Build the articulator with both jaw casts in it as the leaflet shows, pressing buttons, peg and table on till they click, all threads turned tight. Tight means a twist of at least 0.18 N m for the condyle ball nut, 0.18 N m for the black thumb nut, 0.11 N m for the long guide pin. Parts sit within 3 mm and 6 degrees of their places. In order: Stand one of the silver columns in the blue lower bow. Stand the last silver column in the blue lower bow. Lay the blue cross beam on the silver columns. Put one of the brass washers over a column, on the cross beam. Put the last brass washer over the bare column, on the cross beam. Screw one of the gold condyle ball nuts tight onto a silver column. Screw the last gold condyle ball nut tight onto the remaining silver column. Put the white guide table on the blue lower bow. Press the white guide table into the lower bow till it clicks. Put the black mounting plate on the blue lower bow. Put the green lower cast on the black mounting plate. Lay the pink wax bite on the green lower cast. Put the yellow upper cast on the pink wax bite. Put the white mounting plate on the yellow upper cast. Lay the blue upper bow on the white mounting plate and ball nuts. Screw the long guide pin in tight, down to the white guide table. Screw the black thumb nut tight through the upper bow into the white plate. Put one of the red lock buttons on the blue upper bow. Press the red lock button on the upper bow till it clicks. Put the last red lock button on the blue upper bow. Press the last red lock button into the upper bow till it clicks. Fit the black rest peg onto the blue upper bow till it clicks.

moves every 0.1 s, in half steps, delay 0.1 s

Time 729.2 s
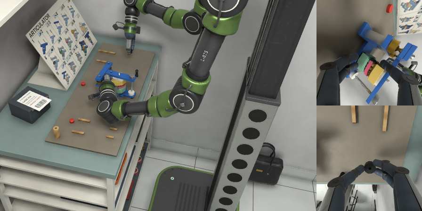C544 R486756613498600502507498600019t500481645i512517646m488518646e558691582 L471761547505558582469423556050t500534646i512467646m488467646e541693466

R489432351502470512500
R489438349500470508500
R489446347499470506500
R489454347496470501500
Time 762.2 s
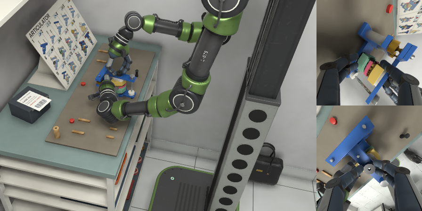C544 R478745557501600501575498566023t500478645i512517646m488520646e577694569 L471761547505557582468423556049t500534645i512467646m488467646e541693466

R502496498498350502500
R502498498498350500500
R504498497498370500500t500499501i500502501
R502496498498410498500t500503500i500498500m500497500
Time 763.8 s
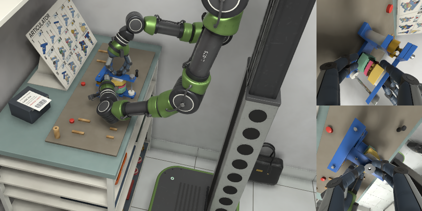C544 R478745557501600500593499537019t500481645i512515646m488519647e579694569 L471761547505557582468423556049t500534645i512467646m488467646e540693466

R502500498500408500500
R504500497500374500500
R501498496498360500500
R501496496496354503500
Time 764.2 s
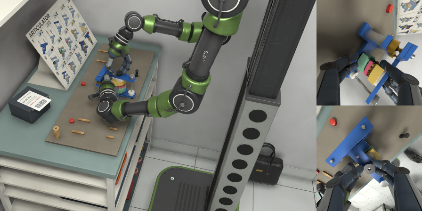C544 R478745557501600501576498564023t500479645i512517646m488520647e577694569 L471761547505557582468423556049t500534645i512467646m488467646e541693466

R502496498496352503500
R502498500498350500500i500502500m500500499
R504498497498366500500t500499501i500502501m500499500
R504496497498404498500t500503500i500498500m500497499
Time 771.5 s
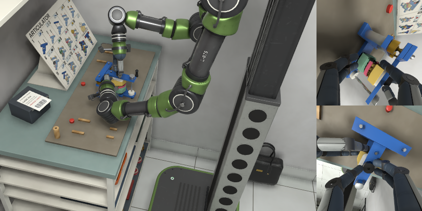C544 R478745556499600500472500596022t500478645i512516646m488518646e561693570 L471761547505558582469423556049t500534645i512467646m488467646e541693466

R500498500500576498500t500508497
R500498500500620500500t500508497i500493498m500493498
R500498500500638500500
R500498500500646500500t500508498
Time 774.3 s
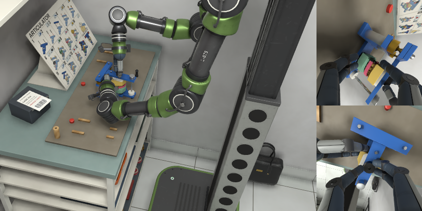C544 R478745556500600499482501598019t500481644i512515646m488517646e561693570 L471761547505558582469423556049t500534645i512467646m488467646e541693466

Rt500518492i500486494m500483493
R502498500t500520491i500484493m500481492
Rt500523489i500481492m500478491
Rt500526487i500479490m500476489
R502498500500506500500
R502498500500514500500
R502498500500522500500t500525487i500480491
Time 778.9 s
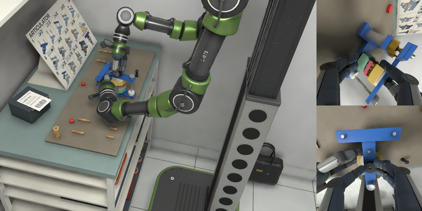C544 R478745556499600500525500597021t500481644i512519647m488520646e569694569 L471761546505557582468423556049t500534646i512467646m488467646e541693466

Ri500495499m500495499
Rt500506498i500493498m500494499 L502498500
Rt500506498i500492498m500494499
Rt500508497i500491497 Lt500500499
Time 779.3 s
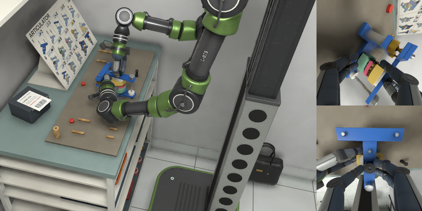C544 R478745556500600500521500598020t500481645i512518647m488518646e568694570 L471761547505558582469423556049t500534646i512467646m488467646e541693466

Rm500494498
Rt500509497i500490497m500493498
Rt500510497i500489496m500492497
R502498500500504500500i500488496
R502498500500512500500t500511496m500491497
R502498500500520500500t500512496i500487496
R500498500500526500500 Lt500500501
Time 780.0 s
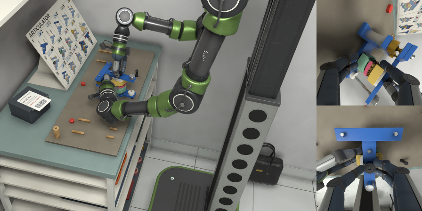C544 R478745556500600501524499597019t500481644i512518647m488517646e568694569 L471761547505558582469423556049t500534645i512467646m488467646e541693466

R500498500500528500500t500514495i500486495m500490497
R500498500500528502500t500515494m500489496
R502498500500528502500i500486495m500488496
R502498500500530502500t500516494i500485494m500488496
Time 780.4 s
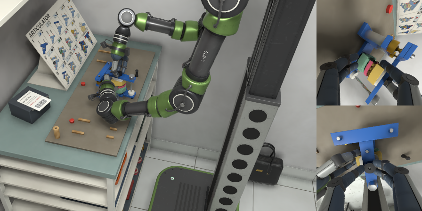C544 R478745556501600501538499592017t500482644i512517647m488516646e571694569 L471761547505557582468423556050t500535646i512467646m488467646e541693466

R502498500498530500500t500517493m500487495
R500498500498530500500i500484493
R502498500498526500500t500518492i500483493m500486495
R502498500500520500500t500519492
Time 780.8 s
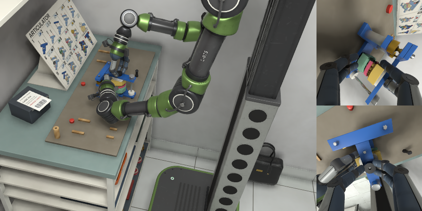C544 R478745556500600501552499585017t500482644i512516647m488516646e573694569 L471761547505557582468423556050t500534646i512467646m488467646e541693466

R502498500500500500500i500482493m500484494
Rt500520491i500482492
hold
Rt500522490i500481492m500482493 Lt500499499
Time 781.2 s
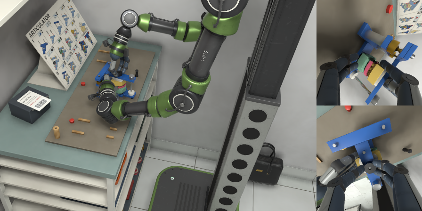C544 R478745556501600501553499585017t500482644i512516647m488516646e573694569 L471761547505557582468423556050t500534646i512467646m488467646e541693466

Ri500480491
hold
Rt500511496i500490497m500491497 L498496492t500499500
Rt500499500i500501500m500501500 L492494479
Rt500498500i500502500m500502500 L486490464500498500500
Rt500501500i500500499m500499500 L480486451500496500500
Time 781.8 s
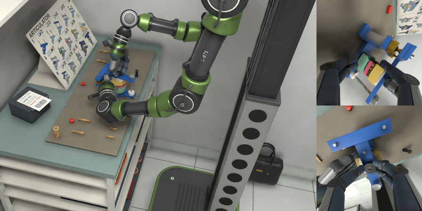C544 R478745556501600501553499585018t500482644i512516647m488517646e573694569 L470761546505558582468423556049t500534645i512467646m488467646e541693466

R504488499t500500499i500501500m500500499 L479486449
R504470499i500501500 L480486453i500501500
R492454502t500499500i500501500m500501500 L475490458494498501500t500491500i500509500m500509500
R475446505500498500500i500501500 L465494460484498501500t500489500i500512500m500511500
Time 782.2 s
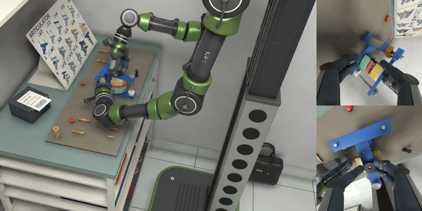C544 R478744556500600501553499585021t500480644i512518647m488518646e573694569 L467759538503557582467423555049t500533645i512467646m488467646e541693464

R440450515t500500501i500503500m500502501 L445498450460500502500t500498500i500502500m500501500
R401460525500494500500t500499501 L421504435433500504500t500491498i500507499m500507499
R370484533500494500500m500502500 L399506419409500505500t500499500i500501500m500501500
R353516539498492500500 L385506410393500506500t500491498i500508499m500507499
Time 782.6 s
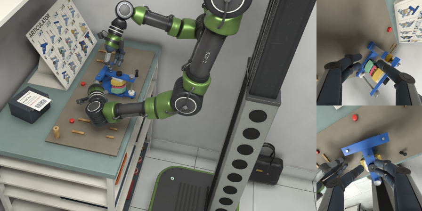C544 R470736558500600501552499585023t500479645i512520647m488519646e565693570 L460759531503571571468434568034t500526645i512475646m488474646e540693464

R357552538498492502500m500501500 L385504410393498506500t500500501i500502501m500502501
R372586535498492502500t500499500 L393502416405498505500t500496499i500504499m500503499
R397604527500492502500 L414500430427496505500t500489496i500509497m500509497
R425608522500494502500 L438498446450498504500t500501501i500499500m500500501
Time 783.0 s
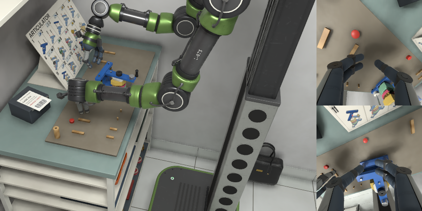C544 R447742563501600500548500588025t500479645i512521647m488521646e542687572 L442761516502597523469478593024t500521645i512480646m488479646e529691467

R452594514 L464498465470500502500
R471574508 L481498479484500501500m500496502
R486548503 L494498491t500504501
hold
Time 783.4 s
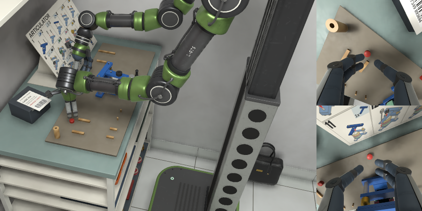C544 R437758566501600500546500589026t500478645i512521647m488521646e528681574 L434761508500600501469499595023t500520645i512480646m488480647e522688469

Lt500501500
hold
hold
L502498500
hold
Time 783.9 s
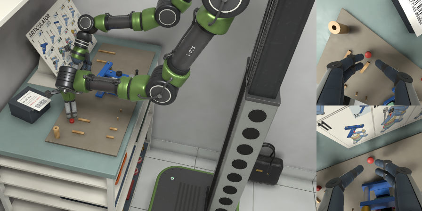C544 R436761566500600500546500589026t500478645i512521647m488521646e526679574 L433761508500600500469500595025t500522645i512479646m488479647e521688470

hold
R502514502500498500500
R505530503
R505546503
R505550503500498502500
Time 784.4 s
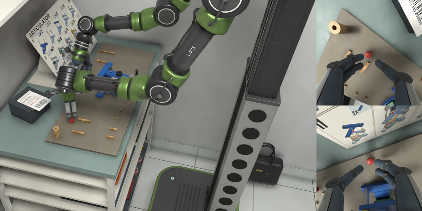C544 R436764566500600500545500589026t500478645i512521647m488521646e525679574 L433761508500600500469500595025t500522645i512479646m488479647e521688470

R502544502
R504534501
R502518500
R502508500500500500500
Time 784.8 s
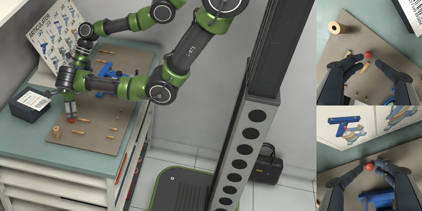C544 R436771567500600500545500590026t500478645i512521647m488521646e521676575 L433761508500600500469500595025t500522645i512479646m488479647e521688470

hold
Rt500503500i500496500m500496500
Rt500504500i500495500
Rm500495500
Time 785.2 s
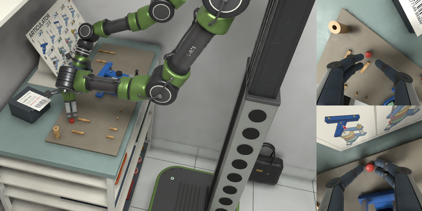C544 R436772567500600500545500589024t500479645i512521647m488520646e520675575 L433761508500600500469500595025t500522645i512479646m488479647e521688470

Rt500504500i500495500m500495500
Rt500504500i500494499m500495500
Rt500504500
Rt500501500m500499500
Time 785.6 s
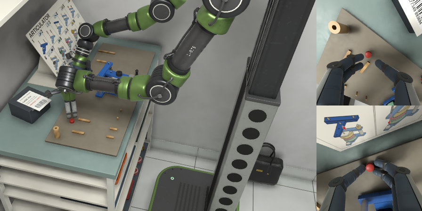C544 R436772567500600500545500589016t500484645i512519647m488515647e520675575 L433761508500600500469500595025t500522645i512479646m488479647e521688470

Rt500499500i500495500m500501500
R504500499t500501499i500499500m500498499
Rt500505498i500498499m500495498
Rt500508497i500496498m500492498
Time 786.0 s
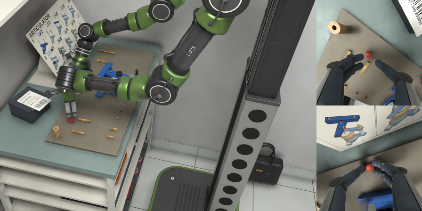C544 R436772567500600500545500590014t500484645i512514646m488515646e520675575 L433761508500600500469500595025t500522645i512479646m488479647e521688470

Rt500508497
Rt500507498
hold
hold
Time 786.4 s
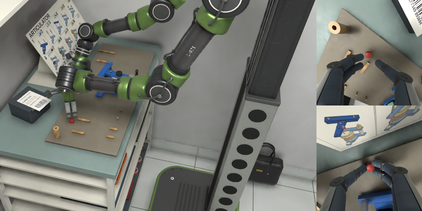C544 R436772567500600500545500590011t500486644i512514646m488515646e520675575 L433761508500600500469500595025t500522645i512479646m488479647e521688470

R504480499t500506498i500496498m500492497
R506458499
R518424500500504500500
R533398503500506500500
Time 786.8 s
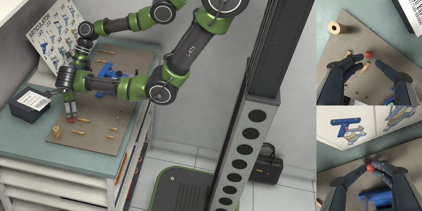C544 R436768567500600500545500590011t500486645i512514645m488514646e522676575 L433761508500600500469500595025t500522645i512479646m488479647e521688470

R559376508500510500500
R580366512500512500500
R599372516500514500500
R610386518500514500500
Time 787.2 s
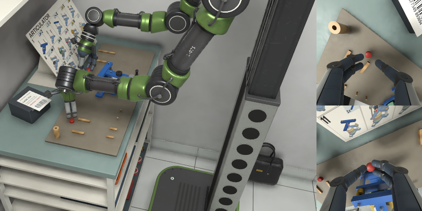C544 R444750568499600500549501587011t500486645i512514645m488514646e537685574 L433761508500600500469500595025t500522645i512479646m488479647e521688470

R610418518500512498500
R604454517502510498500
R582488513
R559510508500504498500
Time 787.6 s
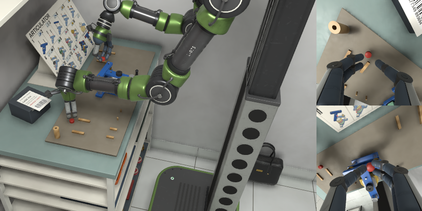C544 R461737571499600500555500584011t500486645i512514645m488514646e554691573 L433761508500600500469500595025t500522645i512479646m488479647e521688470

R536516505
hold
hold
hold
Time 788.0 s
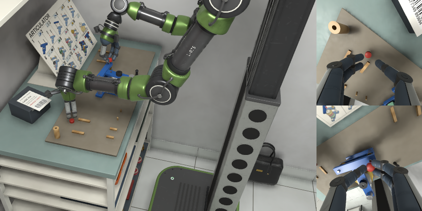C544 R466739572500600500556500583011t500486645i512514645m488514646e561693572 L433761508500600500469500595025t500522645i512479646m488479647e521688470

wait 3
R496504503502500498500
R489510508501500496500
R489516508
R493518506
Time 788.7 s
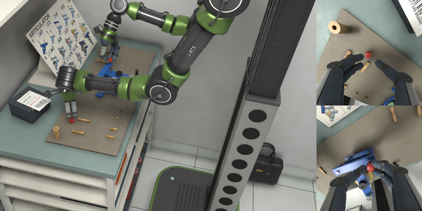C544 R466740572501600500556499583011t500486645i512514645m488514646e560693572 L433761508500600500469500595025t500522645i512479646m488479647e521688470

R498518502
R502516500
hold
R504506499
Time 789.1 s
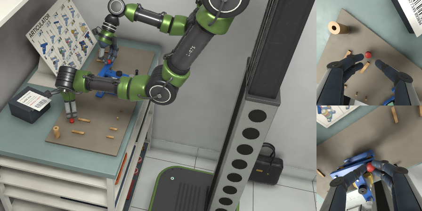C544 R465743573502600500556499583011t500486645i512514645m488514646e559692572 L433761508500600500469500595025t500522645i512479646m488479647e521688470

R502502500
hold
hold
hold
